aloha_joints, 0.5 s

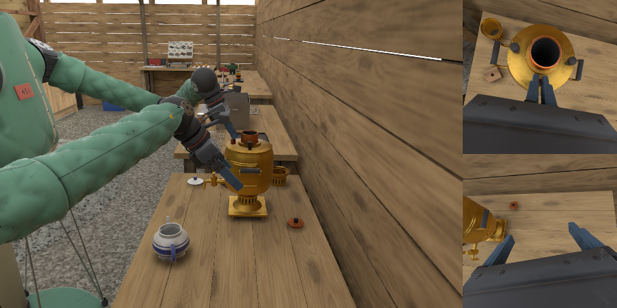R joints 60 66 -65 128 47 -72 -123, 725 -302 291, 64 7 -77, 11 -99 0, 110. L joints 59 28 -57 114 -137 99 56, 774 21 297, 48 -8 -88, -17 -99 0, 6. Torso joints 675. Base. Camera 626 -1047 628, 12 93 -35, 99 -13 1
[1.027, 0.493, -1.003, 1.989, -2.383, 1.736, 0.976, 0.06, 1.051, 1.152, -1.126, 2.238, 0.814, -1.248, -2.153, 1.00, 0.675, 0.000, 0.000, 0.000]

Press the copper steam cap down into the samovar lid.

[1.031, 0.492, -1.001, 1.991, -2.380, 1.739, 0.977, 0.00, 1.051, 1.154, -1.126, 2.242, 0.812, -1.248, -2.151, 1.00, 0.676, 0.000, 0.000, 0.000]
